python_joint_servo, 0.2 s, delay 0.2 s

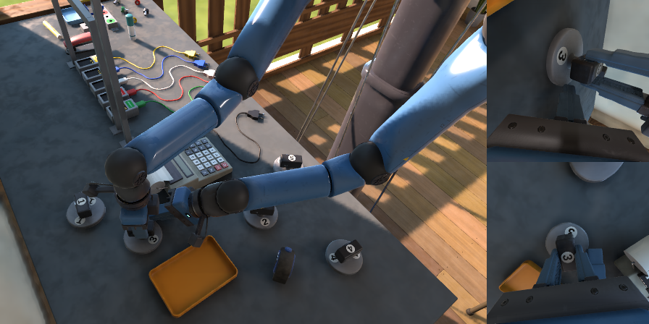R joints -12 41 52 0 -93 -133, 652 -99 922, 0 0 -100, -58 -81 0, 28. L joints -28 16 70 27 -32 -123, 607 -127 896, 60 -59 -53, 37 -38 85, 0. Torso joints 751. Base. Camera 782 315 1678, -46 -43 -78, -76 64 9
right.servo_j([-0.201, 0.717, 0.901, -0.004, -1.617, -2.320])
right.gripper.move(0.028)
left.servo_j([-0.490, 0.273, 1.217, 0.477, -0.552, -2.154])
left.gripper.move(0.000)
torso.move(0.751)
base.move(0.000, 0.000, 0.000)

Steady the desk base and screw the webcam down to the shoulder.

right.servo_j([-0.200, 0.734, 0.867, 0.003, -1.605, -1.360])
right.gripper.move(0.000)
left.servo_j([-0.488, 0.290, 1.172, 0.486, -0.552, -2.164])
left.gripper.move(0.001)
